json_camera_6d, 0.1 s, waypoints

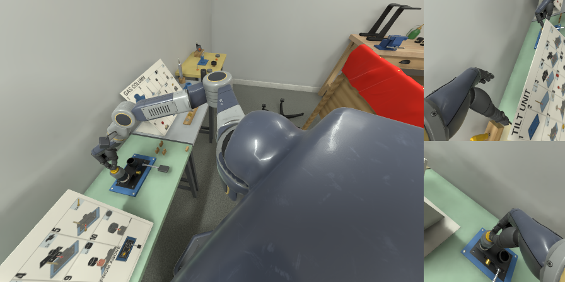R -379 100 541, 0 83 55, -100 2 -4, 0, tips 15 44 124, 17 53 126, 7 45 63, -10 43 56, -22 42 51. L -485 327 117, 0 64 77, 61 61 -51, 96, tips 15 12 123, 21 -106 124, 4 -106 125, -13 -107 122, -28 -104 102. Base. Head -57 50. Camera 624, 0 -64 -77
{"right": {"position": [-0.379, 0.100, 0.541], "rotation": [0.045, 0.554, -0.831, -0.999, 0.025, -0.038], "gripper": 0.000, "thumb": [0.015, 0.044, 0.124], "index": [0.017, 0.053, 0.126], "middle": [0.007, 0.045, 0.063], "ring": [-0.010, 0.043, 0.056], "little": [-0.022, 0.042, 0.051]}, "left": {"position": [-0.485, 0.327, 0.117], "rotation": [0.796, -0.464, 0.389, 0.605, 0.612, -0.509], "gripper": 0.096, "thumb": [0.015, 0.012, 0.123], "index": [0.021, -0.106, 0.124], "middle": [0.004, -0.106, 0.125], "ring": [-0.013, -0.107, 0.122], "little": [-0.028, -0.104, 0.102]}, "base": [0.000, 0.000, 0.000], "head": [-1.003, 0.876]}

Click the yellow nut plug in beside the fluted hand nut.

{"right": {"position": [-0.374, 0.118, 0.560], "rotation": [0.042, 0.550, -0.834, -0.999, 0.050, -0.017], "gripper": 0.000, "thumb": [0.016, 0.057, 0.119], "index": [0.019, 0.036, 0.119], "middle": [0.007, 0.045, 0.062], "ring": [-0.010, 0.043, 0.057], "little": [-0.022, 0.042, 0.051]}, "left": {"position": [-0.487, 0.326, 0.119], "rotation": [0.796, -0.463, 0.390, 0.605, 0.611, -0.511], "gripper": 0.096, "thumb": [0.015, 0.012, 0.123], "index": [0.021, -0.106, 0.124], "middle": [0.004, -0.106, 0.125], "ring": [-0.013, -0.107, 0.122], "little": [-0.028, -0.104, 0.102]}, "base": [0.000, 0.000, 0.000], "head": [-0.988, 0.874]}
